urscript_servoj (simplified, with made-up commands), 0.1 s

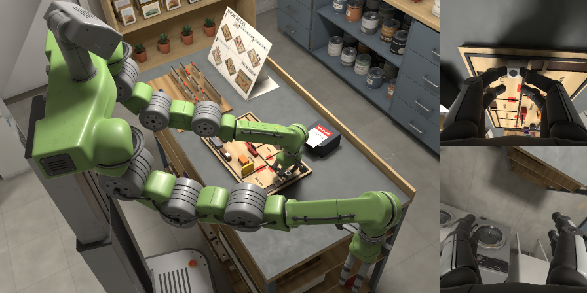R joints 26 52 34 24 125 142 58, 623 -466 298, 0 0 -100, 76 64 0, 126, tips 18 -74 147, 18 74 147, -18 74 147, -18 -74 147. L joints -18 34 31 16 21 -105 72, 604 85 53, -4 24 -97, -94 -33 -4, 15, tips 18 15 146, 18 -16 147, -18 -22 146, -18 21 146. Torso joints 795. Base. Camera 244 -926 1353, 8 68 -73, 97 -21 -10
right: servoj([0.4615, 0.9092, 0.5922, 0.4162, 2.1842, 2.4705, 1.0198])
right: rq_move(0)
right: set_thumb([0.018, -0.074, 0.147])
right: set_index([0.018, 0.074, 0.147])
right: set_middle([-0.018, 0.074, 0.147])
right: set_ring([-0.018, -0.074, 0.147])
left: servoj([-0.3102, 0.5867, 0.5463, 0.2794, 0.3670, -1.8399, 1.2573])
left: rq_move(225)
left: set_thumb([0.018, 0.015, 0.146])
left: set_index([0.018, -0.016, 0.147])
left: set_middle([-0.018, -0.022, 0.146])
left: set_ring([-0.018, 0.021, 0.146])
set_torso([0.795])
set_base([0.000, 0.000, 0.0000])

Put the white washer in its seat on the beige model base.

right: servoj([0.4610, 0.9125, 0.5878, 0.4158, 2.1854, 2.4686, 1.0217])
left: servoj([-0.3097, 0.5905, 0.5407, 0.2781, 0.3651, -1.8370, 1.2561])
left: rq_move(253)
left: set_thumb([0.018, 0.015, 0.147])
left: set_index([0.018, -0.015, 0.147])
left: set_ring([-0.018, 0.021, 0.147])
set_base([0.000, 0.000, -0.0002])
